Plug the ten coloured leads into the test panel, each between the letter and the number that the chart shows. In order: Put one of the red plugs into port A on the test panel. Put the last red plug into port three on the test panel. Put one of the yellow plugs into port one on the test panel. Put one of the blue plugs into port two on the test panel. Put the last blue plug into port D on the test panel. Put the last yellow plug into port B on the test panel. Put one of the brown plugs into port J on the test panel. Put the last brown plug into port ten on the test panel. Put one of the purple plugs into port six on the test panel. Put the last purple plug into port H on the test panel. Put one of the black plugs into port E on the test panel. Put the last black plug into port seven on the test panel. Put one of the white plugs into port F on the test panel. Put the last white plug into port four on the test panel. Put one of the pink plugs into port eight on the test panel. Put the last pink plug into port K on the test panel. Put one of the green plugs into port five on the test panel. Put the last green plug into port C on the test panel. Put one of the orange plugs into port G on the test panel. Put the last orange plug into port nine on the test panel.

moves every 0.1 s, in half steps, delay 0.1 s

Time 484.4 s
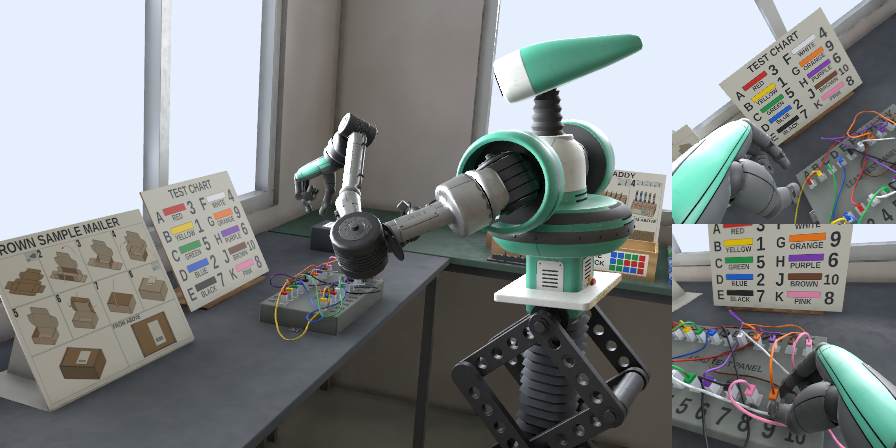C512 R526643765475576440409502541000t517536625i516557626m507545563r490543556l478542551e633566802 L496591713504599514588503453009t515470624i516436625m506457574r490460566l478461560e517588621

R502500500t500517494i503484493m500498503r500500503l500500502 L464500481500524500500
R500498498t498500498i500501498m500499506r500499504l501497505 L439500468500542500500
Rt498494499i499507499m500499506r500498508l501498505 L425500458500556500500
Rt498494499i498507499m499500506l500499503 L412498449500566500500
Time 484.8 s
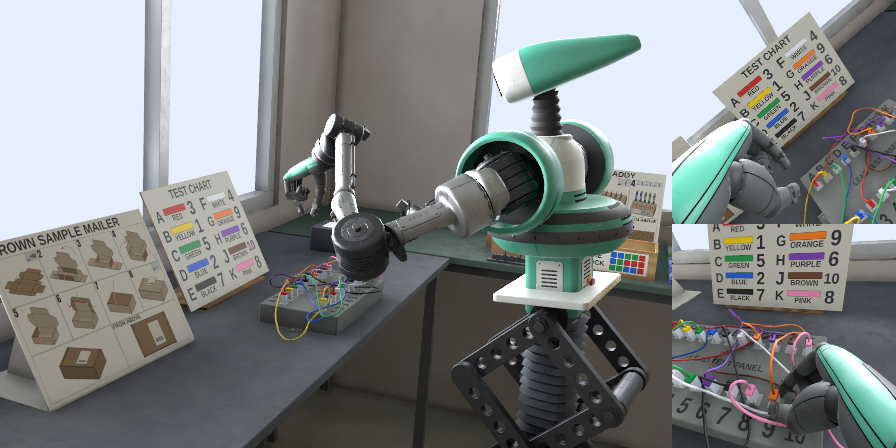C512 R526642765476577440409503540001t517535625i517558626m507544565r490542559l478541553e633565802 L490591709506599513580503440009t515470624i516436625m506457574r490460566l478461560e518587615

R502496502t498494500i498506500l500500502 L406496444500570498500
R503480508i499505500m499500505r500500502l500500502 L408496448502566500500
R504458515m500501506r500500502 L417498453502560500500
R507426525m500501507l500500502 L440498464502546500500
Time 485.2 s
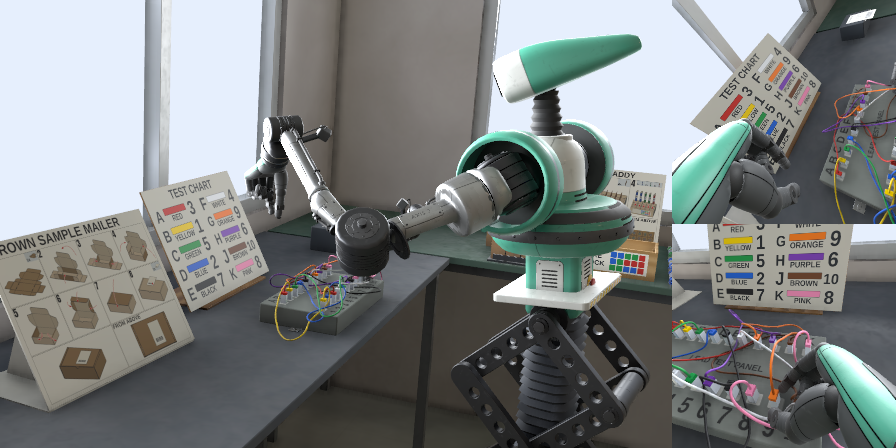C512 R527641765476577441409503541010t515529624i515565625m506544572r490541565l478539557e634564802 L471591698512599509544503410009t515470624i516436625m506457574r490460566l478461560e518583612

R508402533502496500500t500504499i500497499m500500502 L461498477502532502500
R503382543504492500500t501510498i501490498m500499497r500500498l501500499 L481498488500516502500
R498374550506488499500t501500500i500501500m500499497r500499500l501500501 L495500495
R491370557510484499500t501503500i501498500m500500498r500500499l501500500
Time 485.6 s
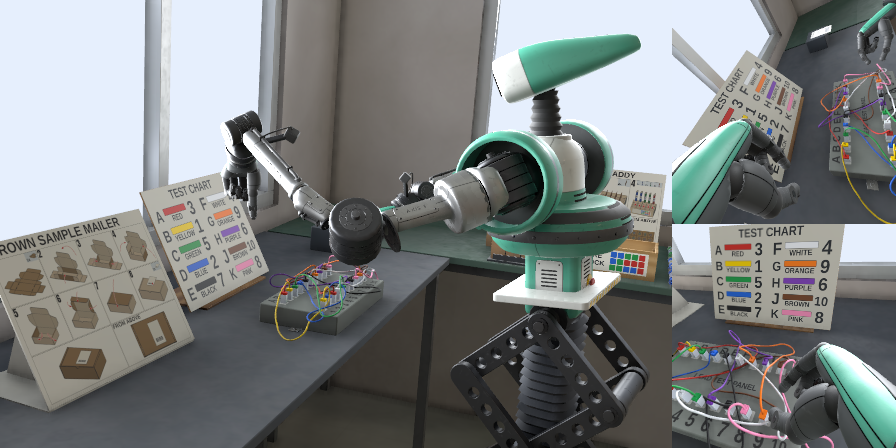C512 R528623772477578441408503539007t515531623i515563624m506544576r490541566l478539559e641558803 L462591693513599507521504402009t515470624i516436625m506457574r490460566l478461560e515580617

R484374561512480499500t500496501i500503501m500500501r500500501l500500501
R482394566514478500500t500502500i500497500m500500499r500500499
R481416570514476500500t501507498i501492498m500500497r500500497l500500498
R486444561514480500500t500498501i499501501m500501500r500500501l500500501
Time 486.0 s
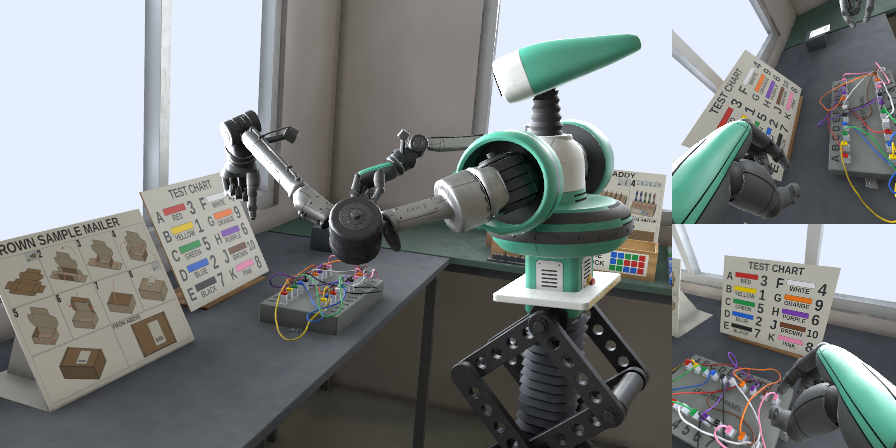C512 R526601783484582445404501529006t515532624i516563625m506543574r490540566l479539559e641554803 L462591693513599506521503402009t515470624i516436625m506457574r490460566l478461560e515580617

R491464543510484499500m500500501r500500501l500500501
R495482522m500500502
hold
hold
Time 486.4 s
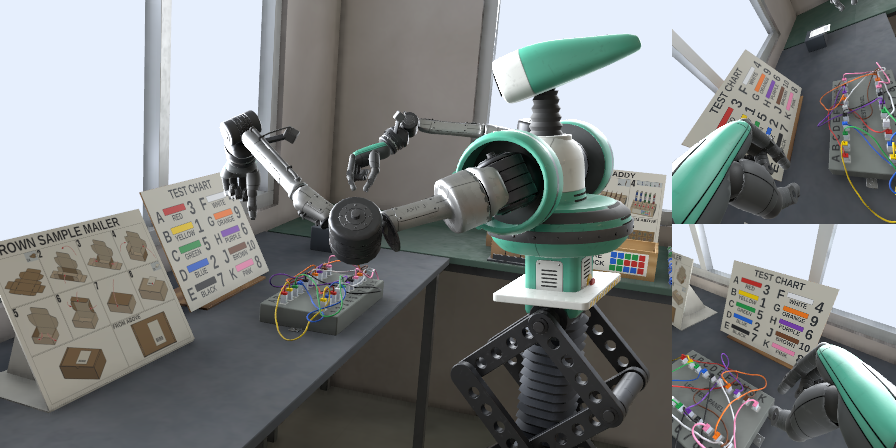C512 R523590794491586450401499516008t515530625i515563626m506544574r490540566l478539560e635552802 L462591693513599506521503402009t515470624i516436625m506457574r490460566l478461560e515580617

hold
hold
hold
hold
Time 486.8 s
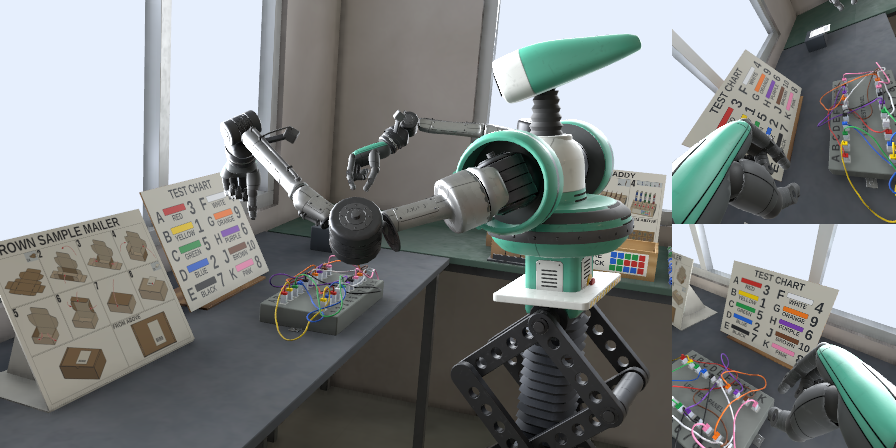C512 R523590794491586450401499516008t515530625i515564626m506544574r490540566l478539560e635552802 L462591693513599506521503402009t515470624i516436625m506457574r490460566l478461560e515580617

hold
hold
hold
hold
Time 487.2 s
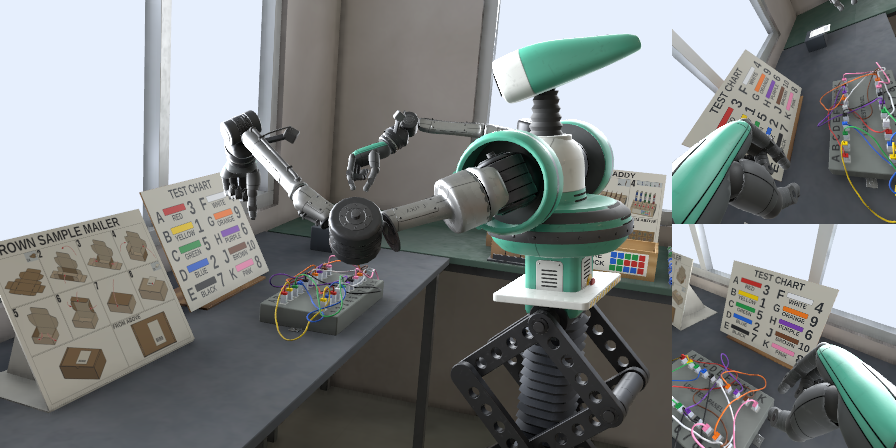C512 R523590794491586450401499516008t515530625i515564626m506544574r490540566l478539560e635552802 L462591693513599506521503402009t515470624i516436625m506457574r490460566l478461560e515580617

done
